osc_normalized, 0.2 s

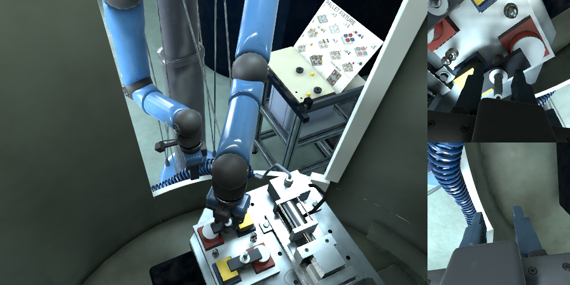R 331 -177 372, 0 0 -100, 98 -21 0, 39. L 569 -189 458, 0 0 -100, -78 -63 0, 39. Base. Camera 895 -401 1252, -56 30 -78, 47 88 0

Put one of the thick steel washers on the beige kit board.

[0.000, 0.000, 0.000, 0.000, 0.000, 0.000, 0.18, 0.000, 0.000, 0.000, 0.000, 0.000, 0.000, 0.75, 0.000, 0.000, 0.000]
